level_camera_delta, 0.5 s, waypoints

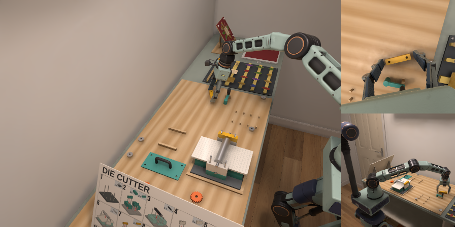R 197 798 1079, -26 97 0, 0 0 100, 98. Base. Camera 1657, -3 65 76, 100 4 0

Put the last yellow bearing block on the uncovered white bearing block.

R500500499500500500458 B500500500
